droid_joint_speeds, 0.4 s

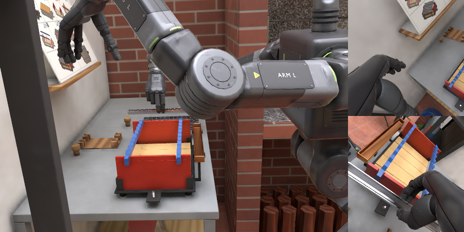R joints 54 52 -32 79 95 -101 -70, 466 -344 985, 0 -6 -100, 0 100 -6, 16, tips 15 28 124, 22 59 125, 6 59 126, -10 42 56, -22 42 51. L joints 94 25 -39 69 72 -103 16, 562 156 1268, -11 -16 -98, -90 43 3, 96, tips 15 12 123, 21 -106 124, 4 -106 125, -13 -107 122, -28 -104 102. Torso joints 324. Base. Camera 351 899 1364, 5 -95 -31, -100 -4 -5

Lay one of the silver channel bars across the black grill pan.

[0.07, -0.21, -0.09, 0.32, -0.07, 0.11, 0.47, 0.99, 0.000, 0.000, 0.000, 0.000, 0.000, 0.000, 0.000, 0.000, 0.000, 0.000, 0.000, 0.000, 0.000, 0.000, 0.000, 0.00, 0.00, 0.00, 0.00, 0.00, 0.00, 0.00, 0.00, 0.000, 0.000, 0.000, 0.000, 0.000, 0.000, 0.000, 0.000, 0.000, 0.000, 0.000, 0.000, 0.000, 0.000, 0.000, -0.001, 0.000, 0.000, 0.000]
